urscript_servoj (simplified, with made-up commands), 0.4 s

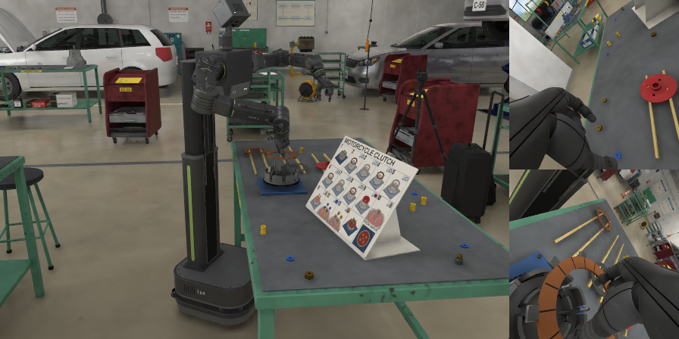R joints 62 64 -80 98 115 -68 -105, 434 -237 988, 20 12 -97, -55 83 -1, 47, tips 14 0 106, 13 83 106, 5 37 62, -8 33 55, -18 33 50. L joints 104 86 -104 125 80 -54 18, 452 301 1139, 0 0 -100, -91 42 0, 34, tips 13 -8 105, 13 -71 105, 5 -37 62, -8 -34 56, -18 -33 50. Torso joints 850. Base. Camera 1082 -1905 1504, -40 86 -31, 91 42 0
right: servoj([1.0757, 1.1121, -1.3913, 1.7183, 2.0043, -1.1832, -1.8360])
right: rq_move(105)
right: set_thumb([0.014, 0.000, 0.106])
right: set_index([0.013, 0.083, 0.106])
right: set_middle([0.005, 0.037, 0.062])
right: set_ring([-0.008, 0.033, 0.055])
right: set_little([-0.018, 0.033, 0.050])
left: servoj([1.8235, 1.4942, -1.8144, 2.1788, 1.4042, -0.9408, 0.3109])
left: rq_move(149)
left: set_thumb([0.013, -0.008, 0.105])
left: set_index([0.013, -0.071, 0.105])
left: set_middle([0.005, -0.037, 0.062])
left: set_ring([-0.008, -0.034, 0.056])
left: set_little([-0.018, -0.033, 0.050])
set_torso([0.850])
set_base([0.000, 0.000, 0.0000])

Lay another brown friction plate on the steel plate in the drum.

right: servoj([1.0718, 1.1062, -1.3919, 1.6998, 1.9981, -1.1857, -1.8460])
right: rq_move(0)
right: set_thumb([0.013, -0.035, 0.089])
right: set_index([0.013, 0.116, 0.086])
right: set_little([-0.018, 0.033, 0.049])
left: set_ring([-0.008, -0.034, 0.055])
set_base([0.000, 0.000, 0.0002])
